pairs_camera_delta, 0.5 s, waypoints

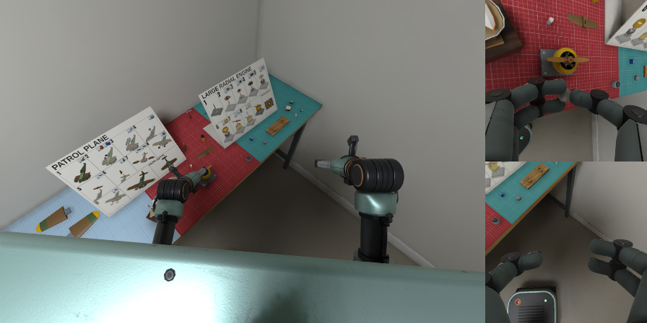R 295 2 631, 10 -11 99, 99 1 -10, 48, tips 0 -34 129, 12 32 130, -12 31 131. L -179 67 791, 8 -8 99, 69 -71 -11, 2, tips 0 12 129, 12 -7 130, -12 -8 130. Base. Camera 863, 0 -51 -86

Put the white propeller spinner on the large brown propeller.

R: position x=+1 y=-1 z=+1 grip=-1 thumb thumb_x=+0 thumb_y=+0 thumb_z=+0 index index_x=+0 index_y=+0 index_z=+0 middle middle_x=+0 middle_y=+0 middle_z=+0 | L: position x=-1 y=+8 z=+5 grip=-2 thumb thumb_x=+0 thumb_y=-2 thumb_z=-1 index index_x=+0 index_y=+1 index_z=-1 middle middle_x=+0 middle_y=+1 middle_z=-1 | base forward=+0 left=+0 turn_left=+0.0
